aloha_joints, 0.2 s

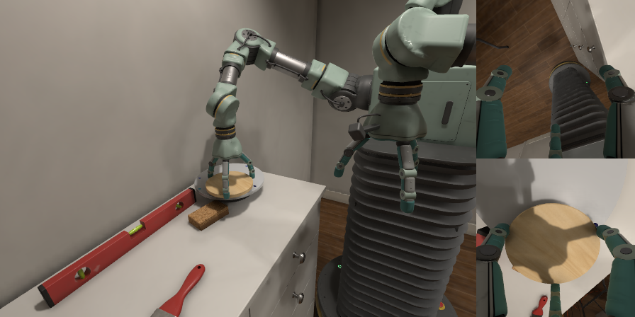R joints -29 124 4 108 -85 65 95, 404 -462 89, 1 0 -100, 2 100 0, 142, tips 0 -83 146, 66 37 146, -67 38 146. L joints 107 6 -85 88 -114 119 -46, 450 -49 220, 0 0 -100, 0 -100 0, 142, tips 0 82 147, 71 -41 147, -71 -41 147. Torso joints 323. Camera 941 -25 471, -74 -54 -40, -56 82 -8
[1.868, 0.102, -1.486, 1.544, -1.986, 2.084, -0.806, 1.00, 0.000, 0.082, 0.147, 0.071, -0.041, 0.147, -0.071, -0.041, 0.147, -0.502, 2.164, 0.075, 1.887, -1.476, 1.139, 1.657, 1.00, 0.000, -0.083, 0.146, 0.066, 0.037, 0.146, -0.067, 0.038, 0.146, 0.323]

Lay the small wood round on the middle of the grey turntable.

[1.868, 0.102, -1.486, 1.544, -1.986, 2.084, -0.807, 1.00, 0.000, 0.082, 0.147, 0.071, -0.041, 0.147, -0.071, -0.041, 0.147, -0.264, 2.080, -0.168, 1.939, -1.536, 1.174, 1.676, 0.89, 0.000, -0.068, 0.150, 0.042, 0.025, 0.149, -0.043, 0.025, 0.150, 0.323]
